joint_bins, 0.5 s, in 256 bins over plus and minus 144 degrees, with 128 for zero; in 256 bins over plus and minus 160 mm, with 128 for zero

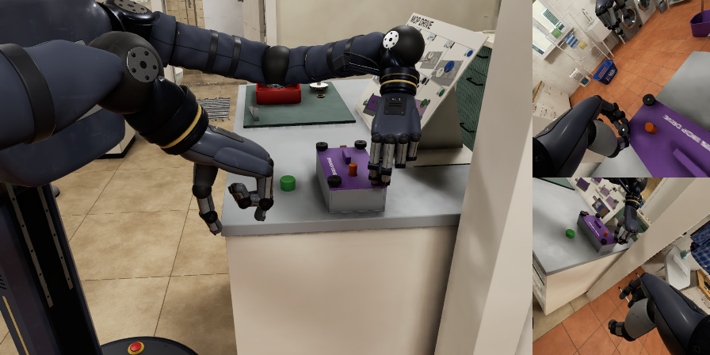R joints 99 54 -95 127 77 -56 32, 452 -107 1006, 0 0 -100, 69 72 0, 27, tips 15 17 124, 15 75 125, 6 43 74, -10 41 66, -21 39 59. L joints 66 36 -52 75 95 -84 -55, 592 176 949, 0 0 -100, -7 100 0, 15, tips 15 -33 123, 24 -63 125, 6 -62 125, -10 -40 63, -21 -39 56. Torso joints 674. Base. Camera 655 -510 1286, -34 83 -45, 93 35 -4

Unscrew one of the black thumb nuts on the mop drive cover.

128 128 128 128 128 128 128 71 128 128 128 128 128 128 128 128 128 128 128 128 128 128 128 126 131 128 134 124 133 140 1 128 127 128 127 129 128 128 128 128 128 127 125 128 128 126 128 128 128 128
